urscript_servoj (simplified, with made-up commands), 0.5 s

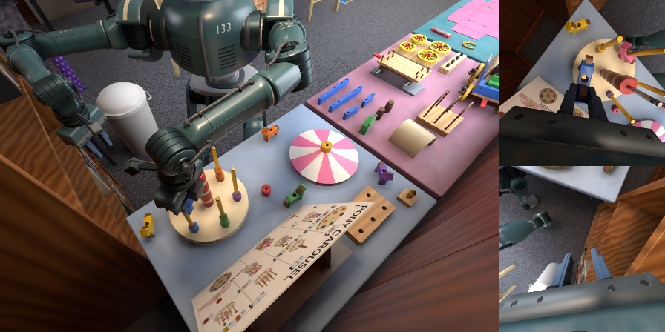R joints 98 65 -90 116 -83 95 -23, 397 -281 181, -1 1 -100, 96 -26 -1, 35. L joints 107 5 -107 51 121 -85 117, 571 16 224, -4 -15 -99, -96 28 0, 22. Torso joints 323. Base. Camera 813 203 750, -55 -7 -83, -8 100 -3
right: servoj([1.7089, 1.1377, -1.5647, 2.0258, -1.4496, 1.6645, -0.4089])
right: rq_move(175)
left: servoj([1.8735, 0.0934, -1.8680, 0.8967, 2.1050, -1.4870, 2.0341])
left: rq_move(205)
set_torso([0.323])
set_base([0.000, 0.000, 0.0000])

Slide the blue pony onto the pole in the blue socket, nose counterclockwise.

left: servoj([1.8280, 0.1040, -1.9081, 0.9394, 2.0944, -1.4084, 2.0425])
left: rq_move(254)
set_base([0.000, 0.000, 0.0001])
